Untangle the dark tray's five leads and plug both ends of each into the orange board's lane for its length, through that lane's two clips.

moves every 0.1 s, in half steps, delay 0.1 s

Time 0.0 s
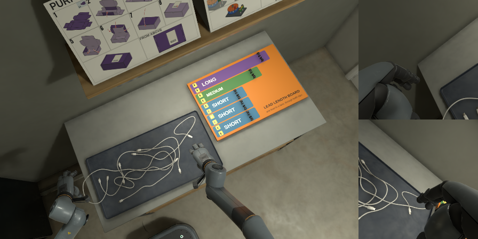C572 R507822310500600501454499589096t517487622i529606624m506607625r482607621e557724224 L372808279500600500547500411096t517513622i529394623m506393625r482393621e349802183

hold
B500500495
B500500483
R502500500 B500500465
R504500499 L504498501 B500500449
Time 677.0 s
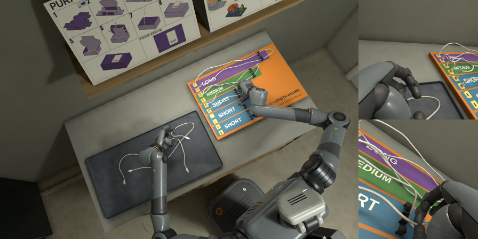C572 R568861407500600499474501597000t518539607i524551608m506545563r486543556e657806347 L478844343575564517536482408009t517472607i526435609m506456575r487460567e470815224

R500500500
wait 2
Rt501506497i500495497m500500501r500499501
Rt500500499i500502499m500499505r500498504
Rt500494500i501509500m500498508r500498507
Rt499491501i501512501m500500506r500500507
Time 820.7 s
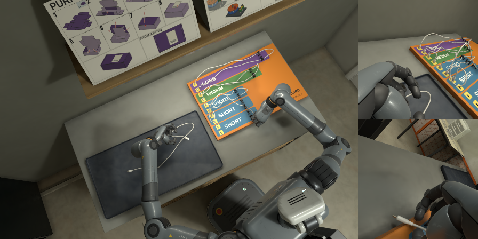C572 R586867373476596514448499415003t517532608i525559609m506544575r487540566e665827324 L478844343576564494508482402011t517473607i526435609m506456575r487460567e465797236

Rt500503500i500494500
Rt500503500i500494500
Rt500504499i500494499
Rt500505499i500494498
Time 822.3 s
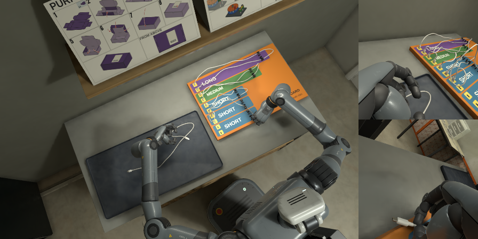C572 R586867373476596514448499415000t518537607i524549608m506544568r487541559e665827324 L478844343576564494508482402011t517473607i526435609m506456575r487460567e465797236

R500498502m500500497
R504484509m500500497
R510472519m500501498r500501499
R513476530
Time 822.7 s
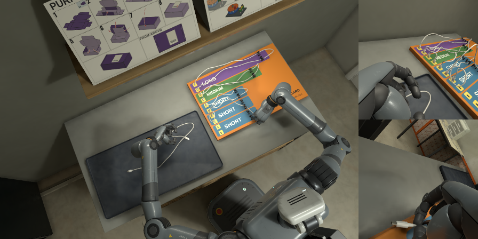C572 R587865375476596514448500415000t518537607i524549608m506544564r487541557e665827325 L478844343576564494508482402011t517473607i526435609m506456575r487460567e465797236

R515484541498500500500r500501499
R516488547
R513490548
R507492549
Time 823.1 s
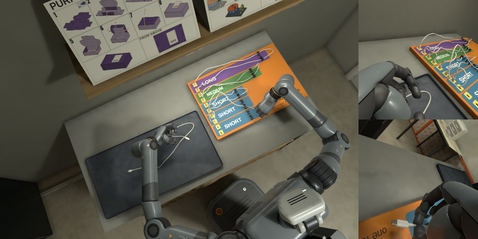C572 R590861384476596513448499415000t518538607i524549608m506545564r486543556e663824330 L478844343576564494508482402011t517473607i526435609m506456575r487460567e465797236

R501490549
R497486549
R494482544
R488470532
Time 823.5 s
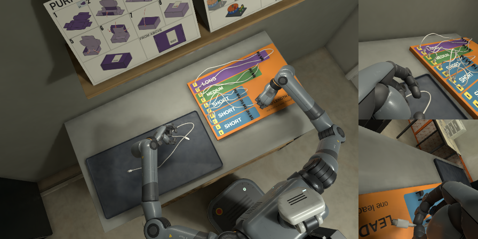C572 R590859394476596513448499414000t518538607i524549608m506545564r486543556e658822337 L478844343576564494508482402011t517473607i526435609m506456575r487460567e465797236

R485460519e492476525
R484454507e505466522
R484452500e504470517
R484454500
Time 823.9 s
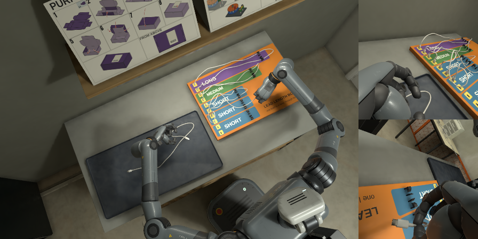C572 R587850398476596513448499415000t518538607i524549608m506545564r486543556e656816342 L478844343576564494508482402011t517473607i526435609m506456575r487460567e465797236

R486464499
R490478500
hold
hold
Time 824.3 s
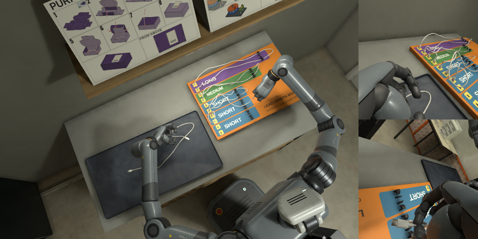C572 R584843398476596513448499415000t518538607i524549608m506545564r486543556e655813345 L478844343576564494508482402011t517473607i526435609m506456575r487460567e465797236

hold
hold
hold
hold
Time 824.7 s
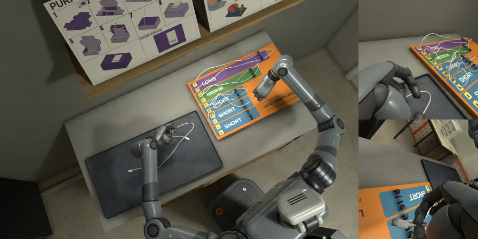C572 R584843398476596513448499415000t518538607i524549608m506545564r486543556e655813345 L478844343576564494508482402011t517473607i526435609m506456575r487460567e465797236

hold
hold
hold
R493474494502506500500
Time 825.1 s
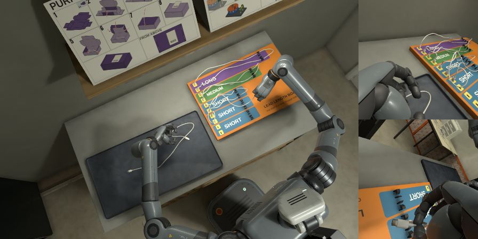C572 R584843398476596513448499415000t518538607i524549608m506545564r486543556e655813345 L478844343576564494508482402011t517473607i526435609m506456575r487460567e465797236

R484446490504514501500
R475422484503520503500
R472410481503524503500
R470404480503526503500
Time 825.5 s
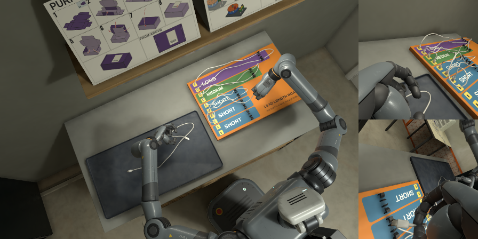C572 R580831396477595518439500421000t518538607i524549608m506545564r486543556e656812345 L478844343576564494507482402011t517473607i526435609m506456575r487460567e465797236

R470404480503526503500
R467404482503528503500
R465404482503528503500
R464404479503526503500
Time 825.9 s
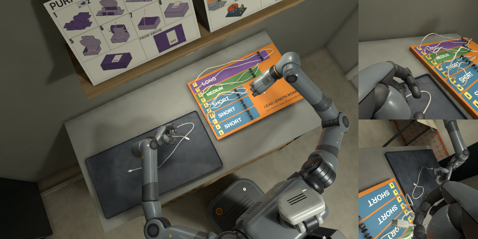C572 R573809392480595526424501436000t518538607i524549608m506545564r486543556e657807347 L478844343576564494507482402011t517473607i526435609m506456575r487460567e465797236

R460408476503526503500
R455412475503526503500
R449416472503524503500
R442420468503522505500
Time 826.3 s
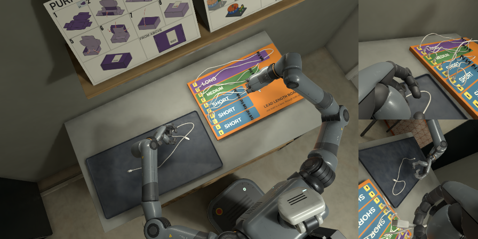C572 R564789387484594532412502452000t518538607i524549608m506545564r486543556e653798353 L478844343576564494507482402011t517473607i526435609m506456575r487460567e465797236

R438424467503520503500
R435428464503518503500
R431432463503518503500
R427436462503518503500
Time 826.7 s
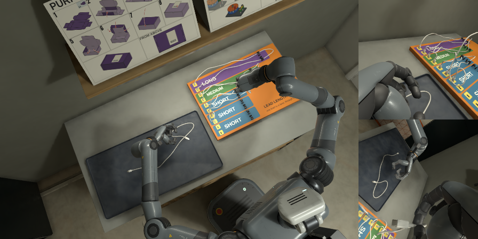C572 R550773380488593536406502466000t518538607i524549608m506545564r486543556e644786359 L478844343576564494508482402011t517473607i526435609m506456575r487460567e465797236

R427438460503516505500
R428440456503518505500
R430442450503518503500
R432448441503518503500
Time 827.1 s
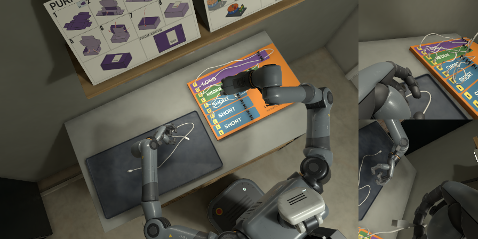C572 R536761373492592539403501477000t518538607i524549608m506545564r486543556e628775364 L478844343576564494508482402011t517473607i526435609m506456575r487460567e465797236

R438456432501516502500
R448468426501510502500
R455478420
R467490414
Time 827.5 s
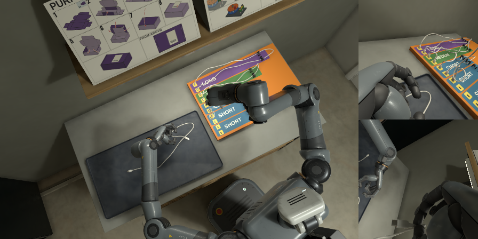C572 R521751356496591541401500489000t518538607i524549608m506545564r486543556e611765364 L478844343576564494507482402011t517473607i526435609m506456575r487460567e465797236

R476498412
R478504411
R480506413
R484504428e477470486
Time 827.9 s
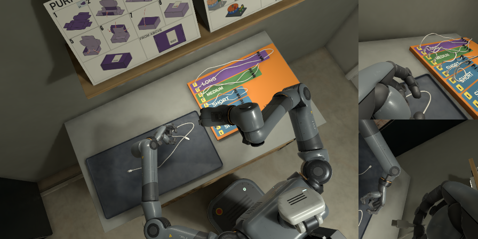C572 R515750337496591541401500489000t518538607i524549608m506545564r486543556e600761362 L478844343576564494507482402011t517473607i526435609m506456575r487460567e465797236

R490502448e496462489
R498502473e501478494
Re500494498
R500500502
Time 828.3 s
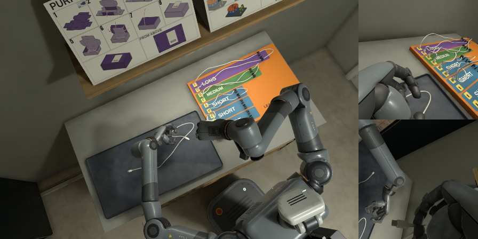C572 R513751327496591541401500489000t518538607i524549608m506545564r486543556e597755359 L478844343576564494507482402011t517473607i526435609m506456575r487460567e465797236

hold
hold
hold
hold
